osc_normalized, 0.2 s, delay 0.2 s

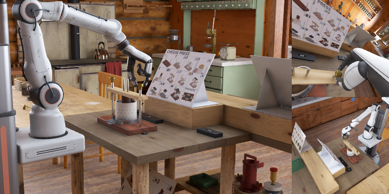R 528 -41 247, 1 0 -100, 87 -49 1, 10, tips 16 43 176, 22 88 178, 9 62 94, -13 58 83, -30 58 75. Base. Camera -691 -1715 567, 59 79 -18, 80 -60 0

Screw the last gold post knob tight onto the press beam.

[-0.002, 0.004, 0.006, 0.005, 0.003, -0.171, 1.00, 0.008, -0.004, -0.001, 0.000, 0.000, 0.000, 0.000, 0.006, -0.006, -0.001, 0.008, 0.000, 0.000, 0.000, 0.000, 0.000, 0.000, 0.000]
